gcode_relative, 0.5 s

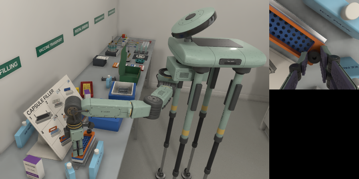R 737 397 89, 0 0 -100, -35 94 0, 24. Base. Camera 585 1128 820, -12 -87 -48, -99 10 6

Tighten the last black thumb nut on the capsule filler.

G91 G1 X0.4 Y-0.6 Z-0.1 A0.1 B0.2 C63.4 S38.6
